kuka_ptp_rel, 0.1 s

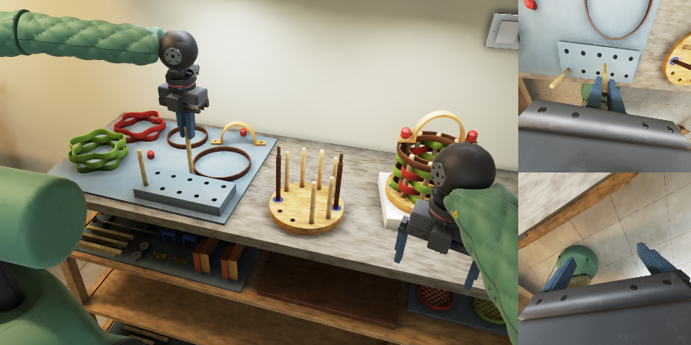R joints 116 83 -87 123 -71 112 -136, 524 -487 138, 0 0 -100, 0 -100 0, 110. L joints 142 41 -116 116 127 -85 70, 606 137 196, 0 1 -100, 10 -99 -1, 11. Torso joints 353. Camera -93 -517 718, 70 44 -57, 53 -85 -1

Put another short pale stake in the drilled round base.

R: PTP_REL {A1 -0.05, A2 0.04, A3 -0.04, A4 0.07, A5 -0.06, A6 -0.08, A7 0.01}
L: PTP_REL {A1 -1.01, A2 -2.35, A3 0.76, A4 -1.00, A5 0.71, A6 0.84, A7 -0.34}
L: GRIP(0.0)
SET_torso({t1 1.1})
